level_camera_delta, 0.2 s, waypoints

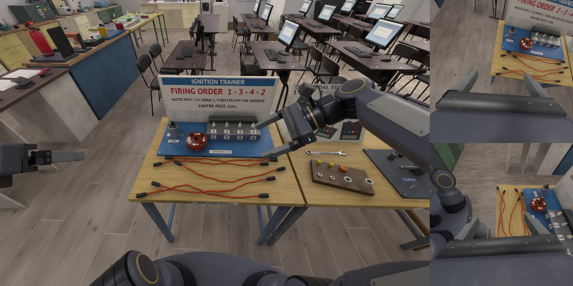R 139 326 341, -79 61 6, -1 -10 100, 101. L -348 271 226, 7 73 68, 99 -10 1, 103. Base. Head 5 45. Camera 1469, 0 71 71, 100 0 0

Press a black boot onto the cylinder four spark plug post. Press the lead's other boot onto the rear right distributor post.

R512529522499501483467 L509534533488513510467 B500500500
